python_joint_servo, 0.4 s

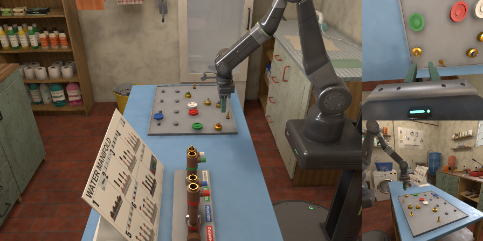R joints 11 33 102 0 45 -11, 451 -140 108, 0 1 -100, 0 -100 -1, 30. Torso joints 496. Base. Camera 602 1077 791, 2 -85 -52, -100 -1 -3
arm.servo_j([0.190, 0.580, 1.785, 0.008, 0.778, -0.196])
arm.gripper.move(0.030)
torso.move(0.496)
base.move(0.000, 0.000, 0.000)

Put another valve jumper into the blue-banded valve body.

arm.servo_j([0.370, 0.643, 1.790, -0.001, 0.709, -0.369])
